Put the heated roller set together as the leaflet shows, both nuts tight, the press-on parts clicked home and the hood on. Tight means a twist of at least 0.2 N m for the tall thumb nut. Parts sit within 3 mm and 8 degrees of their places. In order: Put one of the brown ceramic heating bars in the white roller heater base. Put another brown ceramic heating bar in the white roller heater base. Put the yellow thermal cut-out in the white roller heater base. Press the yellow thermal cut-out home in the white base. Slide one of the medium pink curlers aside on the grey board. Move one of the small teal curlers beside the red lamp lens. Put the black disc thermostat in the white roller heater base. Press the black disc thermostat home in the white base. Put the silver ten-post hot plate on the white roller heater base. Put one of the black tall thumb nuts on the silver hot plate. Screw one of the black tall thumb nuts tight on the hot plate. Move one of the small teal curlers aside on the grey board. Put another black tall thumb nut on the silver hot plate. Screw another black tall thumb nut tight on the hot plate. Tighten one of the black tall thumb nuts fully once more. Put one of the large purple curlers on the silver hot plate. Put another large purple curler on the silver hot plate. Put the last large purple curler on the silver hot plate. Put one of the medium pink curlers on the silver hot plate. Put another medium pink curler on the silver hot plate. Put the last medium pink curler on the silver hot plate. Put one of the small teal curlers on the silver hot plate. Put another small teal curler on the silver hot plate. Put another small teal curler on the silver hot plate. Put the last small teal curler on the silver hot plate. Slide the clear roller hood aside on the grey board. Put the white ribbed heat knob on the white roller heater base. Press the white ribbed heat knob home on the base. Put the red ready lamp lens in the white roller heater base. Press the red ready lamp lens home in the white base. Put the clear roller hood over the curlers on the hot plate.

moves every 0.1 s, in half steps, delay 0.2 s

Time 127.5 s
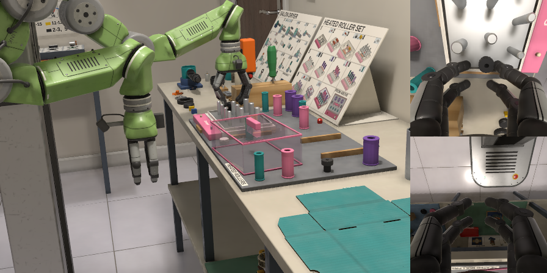C517 R462613541500600501478499598020t518482646i518518646m482518646r482482647e400547497 L516605672500600500403500477034t519529648i518480646m482478646r482522647e449558639

L480500458t500499500i500499500
L516500457
L544502478i500510499
L545500512i500510498
L523498542i500503499
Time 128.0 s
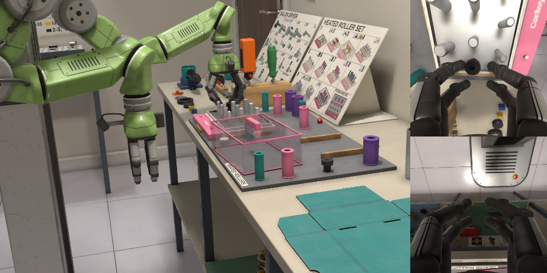C517 R462613541500600500478500598020t518482646i518518646m482518646r482482647e400547497 L514605667500600500403500477029t518521646i518476647m482478646r482522647e446559636

L487498544i500499500
L452500519t499492498
L451500483t500494499
L481498457t500499500
L516500457i500504499
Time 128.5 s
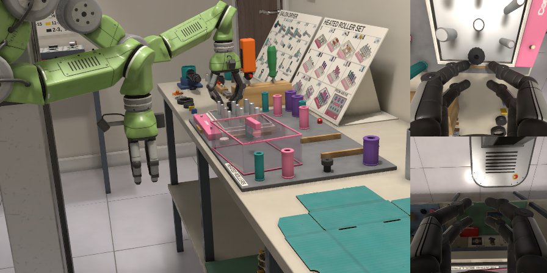C517 R463613542500600500478500598020t518482646i518518646m482518646r482482647e400547497 L511606673500600500403500477028t518522646i518477647m482478646r482522647e446559638

L542502477t500501500i500511498
L544500513i500510498
L523498542i500503499
L487500544
L452500522t499492499i500499501
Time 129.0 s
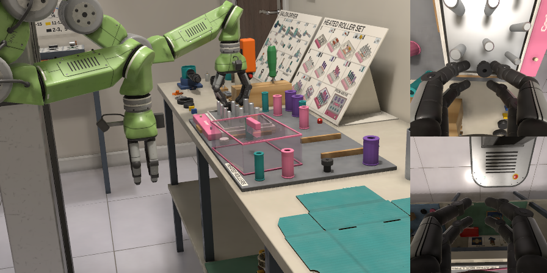C517 R462613541500600501478499598020t518482646i518518646m482518646r482482647e400547497 L517605670500600499403499477034t519529648i518480646m482478646r482522647e449559639

L449500485t499493499i500499501
L481498457t500499500
L517500456
L545502473i500508498
L545500512i500509497
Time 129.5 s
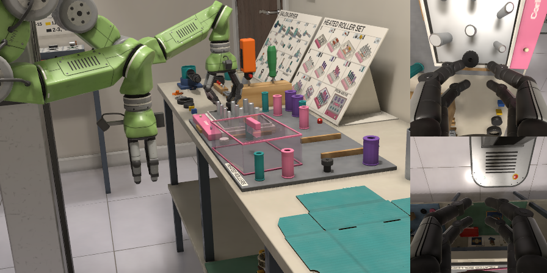C517 R462613542500600500478500598020t518482646i518518646m482518646r482482647e400547497 L511605668501600500403501477034t518521647i518471648m482478646r482522647e443560636

L523498542i500503499
L496498542i500500501
L477500516t499491498i500499501
L475500489500490500500t499491497
Re500502500 L484500474500470500500t500496499e479500485
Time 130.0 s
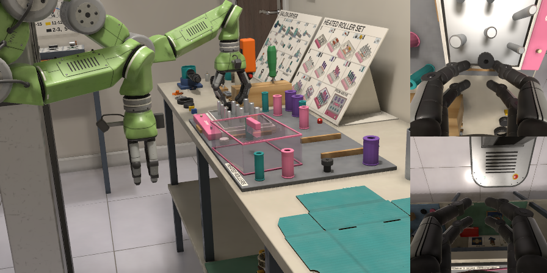C517 R462613541500600500478500598020t518482646i518518646m482518646r482482647e400547497 L515605673500600500403500477031t519526648i518479647m482478646r482522647e449559639

L492498476500454500500t500501500i500499499m500499500
L493498483501446502500i500499500
L495500489501444502500t500502501
L494500492500444500500i500501500
L494500495500446500500t500501501
